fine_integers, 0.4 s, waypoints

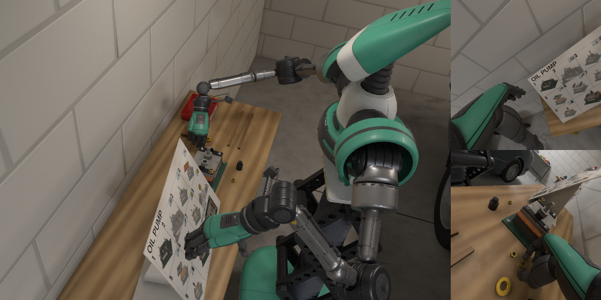R 478 -227 15, 0 1 -100, -7 100 1, 11, tips 15 28 124, 15 65 125, 6 44 74, -10 40 66, -21 39 59. L 373 465 342, 0 0 -100, -100 0 0, 96, tips 15 12 123, 21 -106 124, 4 -106 125, -13 -107 122, -28 -104 102. Base. Camera 390 1023 1132, 0 -74 -67, -99 -9 11
47759,-22734,1494,-1109,31394,119,1139,1474,2814,12442,1538,6535,12528,647,4371,7393,-953,4016,6565,-2126,3912,5907,37276,46542,34207,-22199,22211,-8,9600,1502,1198,12309,2112,-10564,12424,399,-10618,12530,-1256,-10691,12154,-2815,-10437,10222,0,0,0

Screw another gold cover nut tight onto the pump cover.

47740,-22732,1391,-1104,31392,105,340,1471,3410,12440,1538,6135,12528,642,4364,7394,-958,4021,6571,-2062,3912,5853,37297,46552,34194,-22199,22212,-8,9600,1501,1197,12309,2112,-10564,12424,399,-10618,12530,-1257,-10692,12154,-2815,-10437,10223,-2,2,0
